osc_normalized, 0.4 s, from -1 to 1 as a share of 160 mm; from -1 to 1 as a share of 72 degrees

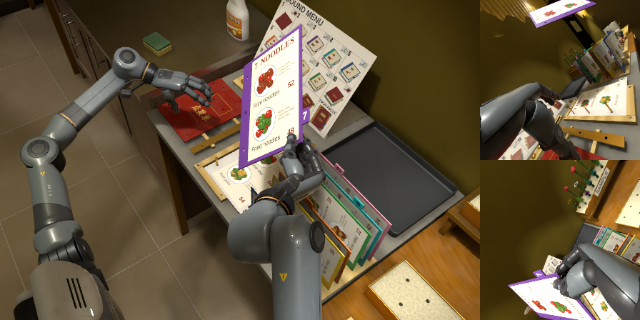R 548 51 461, 39 92 7, 80 -30 -52, 0, tips 17 40 122, 24 54 124, 6 53 123, -13 52 120. L 535 530 145, 37 -32 -87, -65 58 -49, 96, tips 17 13 122, 29 -106 123, 6 -107 125, -18 -107 121. Base. Camera 222 -327 1042, 30 53 -79, 87 -49 -1

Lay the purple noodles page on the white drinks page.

[-0.060, 0.393, -0.001, 0.187, 0.147, -0.163, 1.00, 0.000, 0.000, 0.000, 0.000, 0.000, 0.000, 0.000, 0.000, 0.000, 0.000, 0.000, 0.000, 0.000, 0.000, 0.000, 0.000, 0.000, 0.000, -1.00, 0.000, 0.000, 0.000, 0.000, 0.000, 0.000, 0.000, 0.000, 0.000, 0.000, 0.000, 0.000, 0.000, 0.000, 0.000]
